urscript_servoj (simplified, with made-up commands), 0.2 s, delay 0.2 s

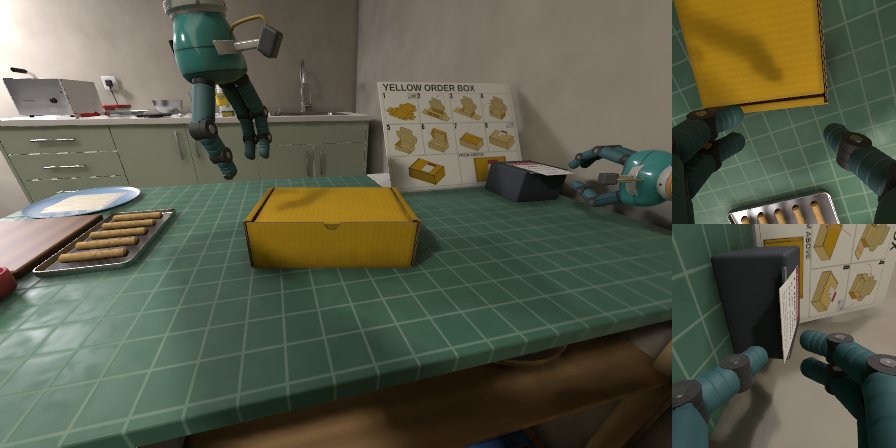R joints 41 62 -25 68 -38 -2 103, 710 -501 83, 98 3 -20, 20 4 98, 24, tips 0 -21 145, 12 20 146, -12 20 146. L joints 84 47 -43 95 77 -101 47, 542 124 153, 9 -13 -99, -98 18 -11, 59, tips 0 39 145, 12 -38 146, -12 -37 147. Torso joints 433. Base. Head 0 26. Camera 195 0 220, 90 0 -43, 0 -100 0
right: servoj([0.7176, 1.0877, -0.4405, 1.1939, -0.6709, -0.0338, 1.8050])
right: rq_move(207)
right: set_thumb([0.000, -0.021, 0.145])
right: set_index([0.012, 0.020, 0.146])
right: set_middle([-0.012, 0.020, 0.146])
left: servoj([1.4641, 0.8281, -0.7435, 1.6494, 1.3426, -1.7637, 0.8273])
left: rq_move(136)
left: set_thumb([0.000, 0.039, 0.145])
left: set_index([0.012, -0.038, 0.146])
left: set_middle([-0.012, -0.037, 0.147])
set_torso([0.433])
set_base([0.000, 0.000, 0.0000])
set_head([0.0000, 0.4492])

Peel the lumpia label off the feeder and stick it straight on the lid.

right: servoj([0.8271, 1.0044, -0.4578, 1.0448, -0.6906, 0.0200, 1.7644])
right: set_index([0.012, 0.020, 0.147])
left: rq_move(134)
left: set_middle([-0.012, -0.038, 0.147])
set_base([0.000, 0.000, 0.0003])
set_head([0.0020, 0.4478])
